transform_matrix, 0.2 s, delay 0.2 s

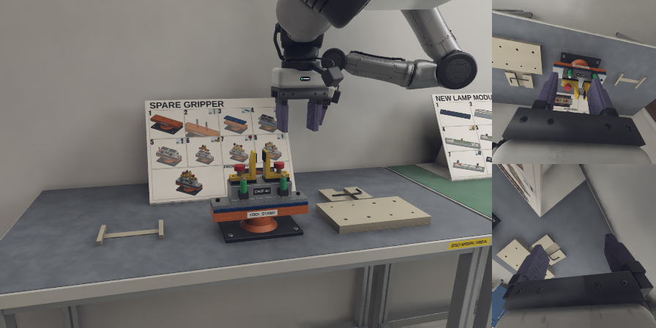R 189 -233 209, 23 0 -97, 0 -100 0, 94. L 220 218 266, 0 0 -100, 91 41 0, 50. Base. Camera 179 923 392, 19 -94 -28, -98 -20 0
right matrix: 0.974 -0.002 0.226 0.189 -0.001 -1.000 -0.003 -0.233 0.226 0.003 -0.974 0.209; gripper: 0.094
left matrix: -0.411 0.912 0.005 0.220 0.912 0.411 0.001 0.218 -0.001 0.005 -1.000 0.266; gripper: 0.050
base: 0.000 0.000 0.000

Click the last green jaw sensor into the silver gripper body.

done
